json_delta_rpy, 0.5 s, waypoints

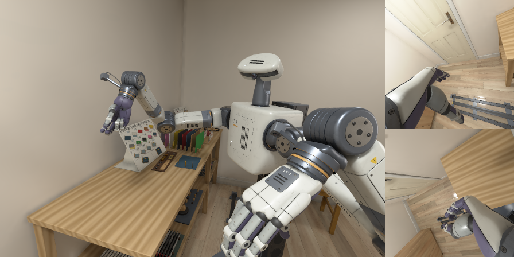R 663 -15 418, 32 86 -39, 21 -46 -86, 13, tips 15 33 124, 23 61 125, 6 61 125, -10 40 66, -21 39 60. L 388 464 333, 0 0 -100, -100 0 0, 96, tips 15 12 123, 21 -106 124, 4 -106 125, -13 -107 122, -28 -104 102. Base. Camera 592 676 590, -32 -91 -25, -95 32 5

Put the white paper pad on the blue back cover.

{"right": {"position": {"x": 14.9, "y": -12.1, "z": 12.1}, "rotation": {"roll": 18.5, "pitch": 30.9, "yaw": -23.2}, "thumb": {"thumb_x": 0.1, "thumb_y": 0.1, "thumb_z": 0.0}, "index": {"index_x": 0.1, "index_y": -0.2, "index_z": -0.4}, "middle": {"middle_x": 0.0, "middle_y": 0.0, "middle_z": 0.3}, "ring": {"ring_x": -0.1, "ring_y": -0.6, "ring_z": 0.1}, "little": {"little_x": 0.3, "little_y": 0.0, "little_z": 0.1}}, "left": {"position": {"x": -0.1, "y": 0.1, "z": -0.1}}, "base": {"forward": -0.2, "left": -0.2, "turn_left": 0.0}}
